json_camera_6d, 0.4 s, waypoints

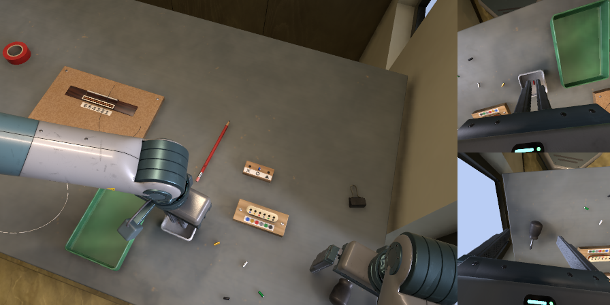R 227 251 637, -3 44 90, -86 -47 20, 128. L -100 136 698, -3 44 90, -89 -43 18, 13. Camera 716, 3 -43 -90
{"right": {"position": [0.227, 0.251, 0.637], "rotation": [-0.510, 0.767, -0.389, -0.860, -0.469, 0.201], "gripper": 0.128}, "left": {"position": [-0.100, 0.136, 0.698], "rotation": [-0.463, 0.792, -0.398, -0.886, -0.427, 0.181], "gripper": 0.013}}

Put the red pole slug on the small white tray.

{"right": {"position": [0.227, 0.251, 0.637], "rotation": [-0.510, 0.768, -0.388, -0.860, -0.469, 0.201], "gripper": 0.128}, "left": {"position": [-0.116, 0.124, 0.625], "rotation": [-0.458, 0.799, -0.391, -0.889, -0.422, 0.179], "gripper": 0.024}}
